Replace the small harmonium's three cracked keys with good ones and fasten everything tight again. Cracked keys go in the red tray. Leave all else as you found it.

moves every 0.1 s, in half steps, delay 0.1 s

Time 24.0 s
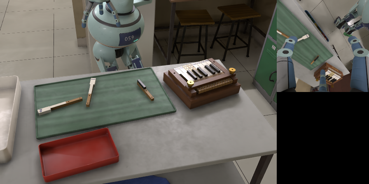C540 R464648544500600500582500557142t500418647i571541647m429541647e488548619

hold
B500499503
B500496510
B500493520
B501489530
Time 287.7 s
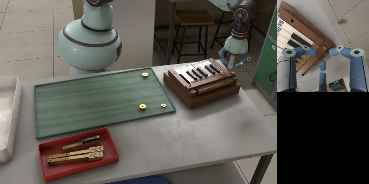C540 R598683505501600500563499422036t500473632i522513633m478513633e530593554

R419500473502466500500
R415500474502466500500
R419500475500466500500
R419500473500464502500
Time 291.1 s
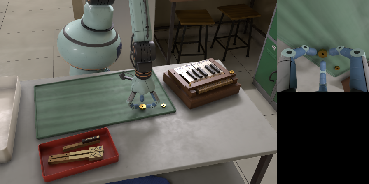C540 R508707472500600500584500554036t500473632i523513633m477513633e494581532

R500516500
R500512500
R500506500
R500502500
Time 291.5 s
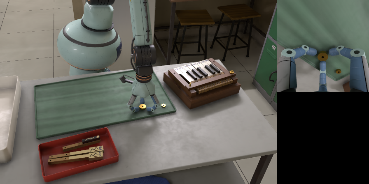C540 R508710472500600500584500554036t500473632i523513633m477513633e495583530

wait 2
Rt500506500i496498500m504497500
hold
Rt500505500i496498500m505498500
Rt500503500i496497500m505498500
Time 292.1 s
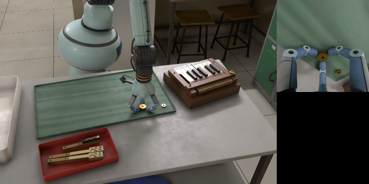C540 R508710472500600500584500554028t500478632i520511633m480511633e495584530

Rt500503500i496497500m505498500
Rt500503500i496497500m504497500
Rt500499499i498499498m502499498
Rt500501497i495498496m504497496
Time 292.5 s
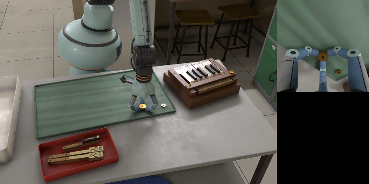C540 R508710472500600500584500554023t500480633i517509633m484510634e495583530

Rt500503498i494498496m505497496
Rt500503498i495498497
hold
hold
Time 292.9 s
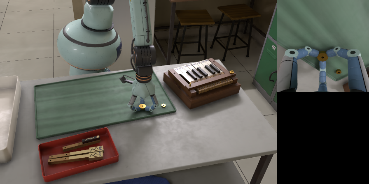C540 R508710472500600500584500554022t500480632i516509632m484509632e495584530

R500490500500494500500
R500480500500488500500
R504470503500480500500
R511462506500472500500
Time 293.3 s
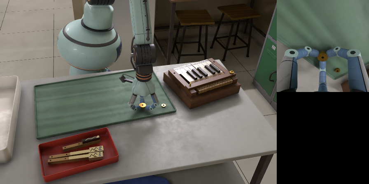C540 R508708472500600500582500557022t500480631i517509632m484509632e495582531

R533456513500466500500
R554454521502464500500
R565456523500462500500
R569458526500462500500
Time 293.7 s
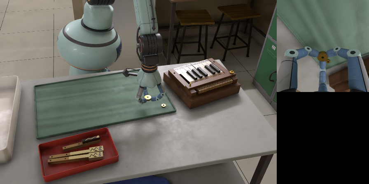C540 R515699474500600500566500575022t500480631i517509632m484509632e497577537

R571458526500462500500
R569460526500464500500
R567462525500464500500
R563466525500464500500
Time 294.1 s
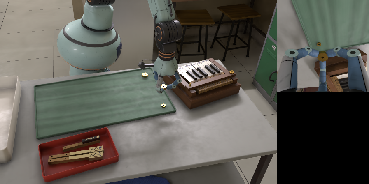C540 R532688481500600500538500593022t500480631i517509632m484509632e503573545

R567476525502466500500
R577484529502466498500
R579492529500466498500
R579496529500464500500t500502499i496497497
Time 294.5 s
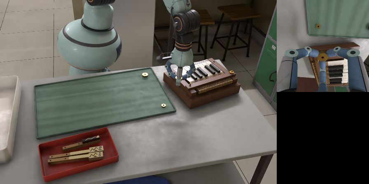C540 R546684486500600500515500599022t500480631i517509632m484509632e507574548

R579498529500464500500
R579500529500462498500
R579500531500462498500
R579500529500464500500
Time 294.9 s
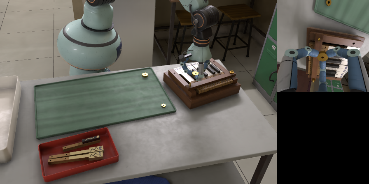C540 R564683492500600500487500599022t500480632i517509632m484509632e514578551

R581500529500464500500
R579500529500464498500
R580500531500462498500
R579500529500464500500
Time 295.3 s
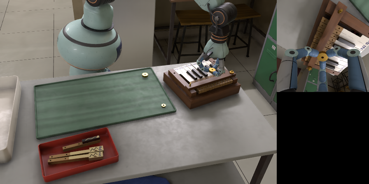C540 R583683500500600500456500590022t500480632i517508632m484509632e524587553

R579500529500464500500
R573500526500466498500
R554502520500474498500
R535504513500482498500
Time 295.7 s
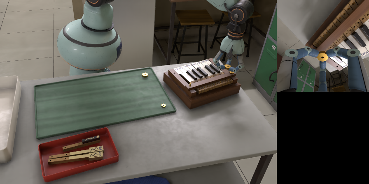C540 R598683505500600500436500577022t500480632i517508632m484509632e531595554

R517502506500490498500
hold
hold
R500500500500500500500
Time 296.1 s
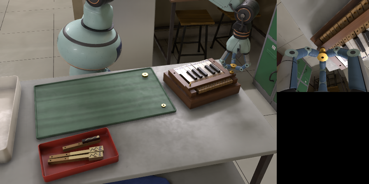C540 R603684507500600500429500571022t500480632i517508632m484509632e533599554

R500500500
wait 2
R500508500
R500518500
R502520500
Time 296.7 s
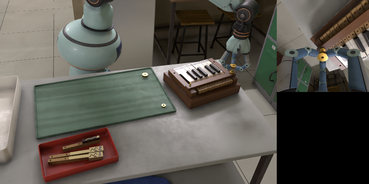C540 R603684507500600500429500571022t500480632i517508632m484509632e533600554

R502516500
hold
hold
hold
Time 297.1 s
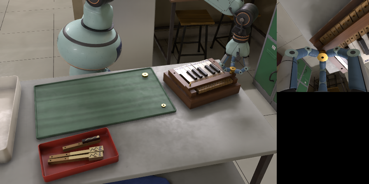C540 R604688507500600500429500571022t500480632i517509632m484509632e534601554

R500504500
R500506500
Ri496497498
hold
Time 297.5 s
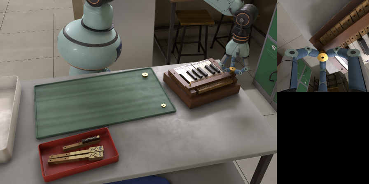C540 R604688507500600500429500571022t500480631i517509632m484509632e534601554

hold
R500502500500516500500
R500502500500538500500
R500502500500568500500
R500500500500594500500
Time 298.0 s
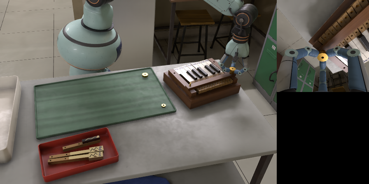C540 R604688507500600500440500580022t500480631i517508632m484509632e534601554

R500500500500604500500
R500502500500608500500
R500502500502608500500
R500500500502610500500
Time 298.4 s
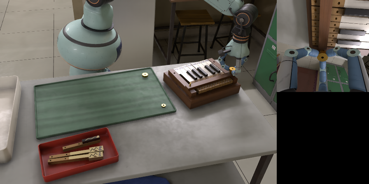C540 R604688507500600500521500598022t500480632i517508632m484509632e534601554

R498500500500610500500
R498500500500608500500
R498500500500606500500
R498500500500608500500
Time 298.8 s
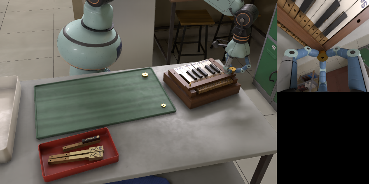C540 R604688507500600500586500551022t500480631i517508632m484509632e534602554

R500500502500610500500
R500500502500608500500
R500500502500606500500
R500500502500608498500
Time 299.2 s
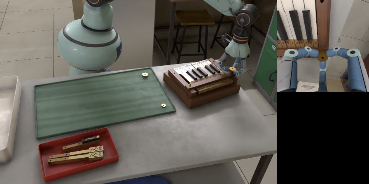C540 R604688507500600500598500481022t500480631i517508632m484509632e534602554

R500500502500610498500
R500500502500610500500
R500500502500606500500
R500500502500608500500
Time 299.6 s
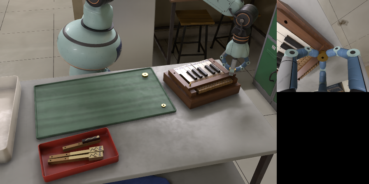C540 R603689507500600500553500415022t500480631i517508632m484509632e534602554

R500500502500606500500i496498498m504496497
R502500502500608500500
R502500502500610498500
R502500502500608498500
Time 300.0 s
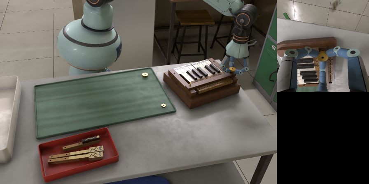C540 R603689507499600500474500403022t500480631i517508632m484508632e534602554

R502500500500606500500
R502500500500608500500
R502500502500608500500
R500500500500606500500
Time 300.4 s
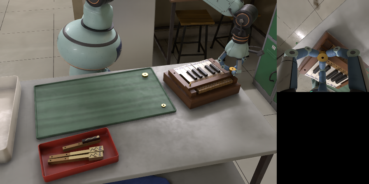C540 R603689507500600500411500454022t500480631i517509632m484508632e534601554

R500500500500608500500
R502500500500600500500
R502500500500564500500
hold
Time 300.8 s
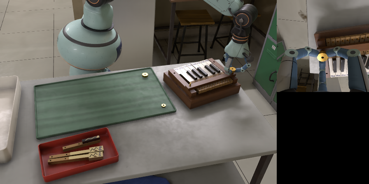C540 R603689507500600500407500536022t500480631i517509632m484508632e534601554

hold
Rm505498497
Ri497498498m504499498
Rt500501500i499499500m501499500
R500500500500498500500t500499500i501500500m499500500
R500500500500492500500t500497500i502501500m497501500
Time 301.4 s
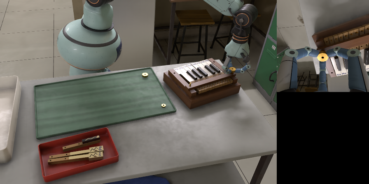C540 R603689507500600500408500539023t500480632i517509632m483509632e534601554

R500502500500482500500
R500502500500450500500
R500500500500416502500
R500500498500402500500
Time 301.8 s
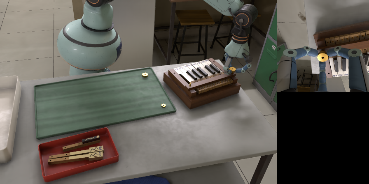C540 R603689507500600500401500512028t500477632i519510632m481510632e534601554

R500500500500400500500
R498500500500398500500i501501500m499501500
R500500500500398500500
R500500498500398500500t500500501
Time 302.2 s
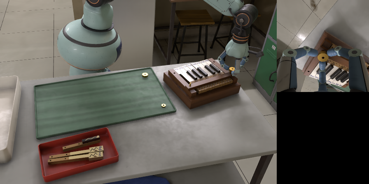C540 R603689507500600500415500448028t500477632i519510632m481510632e534601554

R500500500500398500500m500501500
R500500500500396500500i500501500m500501500
R500500500500400500500
R500500500500400500500
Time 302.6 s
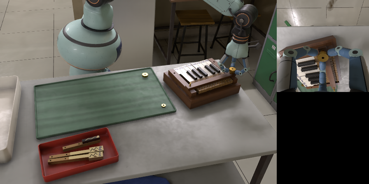C540 R603689507500600500486500401030t500477632i520511632m480511632e534601554

R500500500500398500500
R502500500500400500500
R502500500500398500500
R500500500500398500500
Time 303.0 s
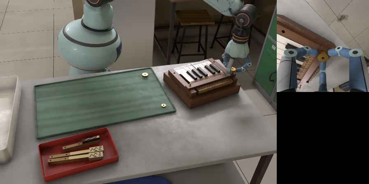C540 R604689507500600500551500414030t500477633i520512632m480511632e534602554

R500500500500398500500
R500500500500398500500
R500500500500396500500
R500500502500398500500
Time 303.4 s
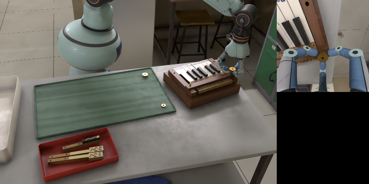C540 R604689507500600500597500475030t500477633i520512632m480511632e534602554

R500500502498400500500
R500500500498400500500
R500500500500398500500
R500500500500398502500
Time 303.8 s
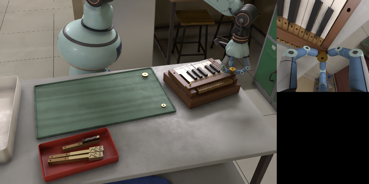C540 R604689507500600500582500558030t500477633i520512632m480511632e534601554

R500500500500396500500
R500500500500398500500
R498500500500400500500
R498500502500400500500
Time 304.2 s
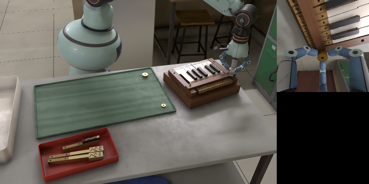C540 R604689507500600500517500599030t500477633i520512632m480511632e534602554

R500500500500396500500
R500500500500398500500
R500500500500406500500
R500500500498442500500
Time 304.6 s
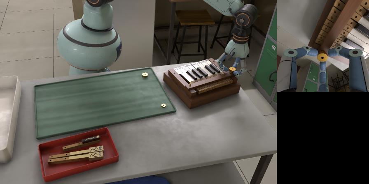C540 R603689507500600500443500582030t500477633i520512632m480511632e534601554

R500500500500480500500
hold
R500500498500500500500
R500500500t500505500i496498500m504498500
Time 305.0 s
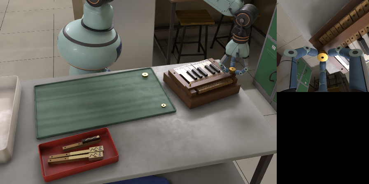C540 R603689507500600500430500571030t500477633i520512632m480511632e534602554

R500500500500502500500
R500500500500504500500t500505500i496498500
R498500500500508500500t500498500i501500500m504498500
R500500502500516500500t500500499i499499499m501500500
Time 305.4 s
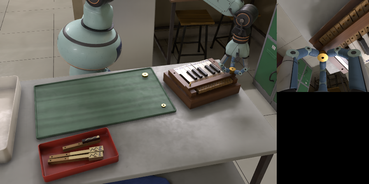C540 R603689507500600500431500573024t500480633i517510633m483510632e534601554

R500500502500550500500t500503498i496497498m503498498
R500500500500584500500
R500500500500598500500t500503498i497498498m501498498
R500500500500600500500t500503498m502498498
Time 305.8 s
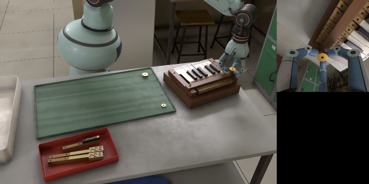C540 R603689507500600500462500593022t500480633i517509632m485509632e534601554

R500500500500602500500i497498498
R500500500500604500500t500504498i496498498m503497498
R500500500500604500500i496497498m504497498
R500500500500602500500
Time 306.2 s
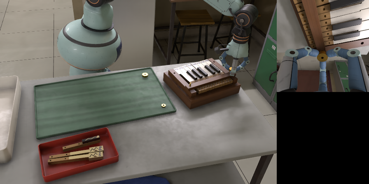C540 R604689507500600500538500593022t500480632i516510632m484509632e534601554

R500500500500602500500
R500500500500600500500
R498500500500602500500
R498500500500602500500
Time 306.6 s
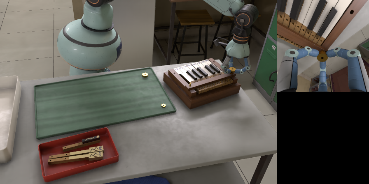C540 R604689507500600500595500530022t500480632i516510632m484509632e534602554

R498500500500602500500
R498500500500602500500
R500500500500602498500
R500500500500602498500
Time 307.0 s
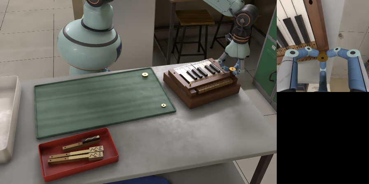C540 R604689507500600500593500463022t500480632i516510632m484510632e534602554

R498500502500602500500
R498500502500600500500m503496497
R500500502500602500500
R500500502500602500500
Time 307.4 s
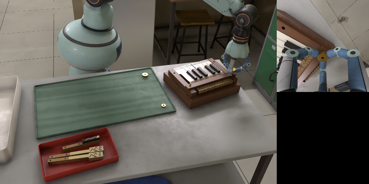C540 R604689507500600500532500405022t500480632i516510632m485509632e534602554

R500500502500602500500
R500500502500602500500
R500500502500602500500
R500500502500602500500
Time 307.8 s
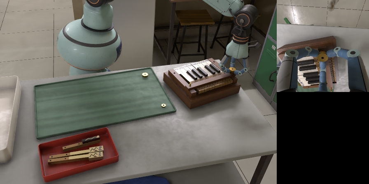C540 R603689507500600500465500406022t500480632i516510632m484509632e534602554

R500500502500604500500
R500500502500600500500
R500500502500600500500
R502500502500602500500
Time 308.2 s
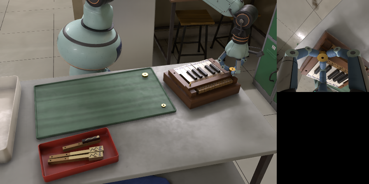C540 R603689507500600500409500458022t500480632i516510632m485509631e534602554

R502500502500602500500
R500500502500594500500
R500500500500558500500
hold
